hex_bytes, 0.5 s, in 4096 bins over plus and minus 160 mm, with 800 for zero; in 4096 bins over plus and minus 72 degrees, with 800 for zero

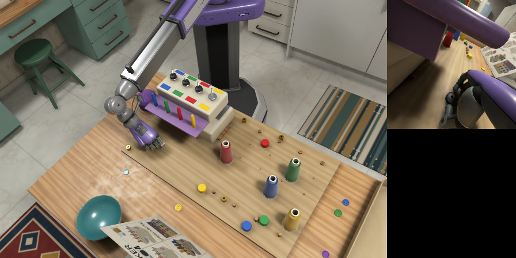R -264 1027 677, 15 98 15, 69 0 -72, 17, tips 17 23 104, 17 73 105, 6 36 86, -9 32 79, -18 32 70. Base. Camera 1037, -9 81 58, 99 11 0

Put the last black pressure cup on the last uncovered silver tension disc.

7FE803823800800800E4180D8417FF8017CA80A800800800800800800800800800800800800
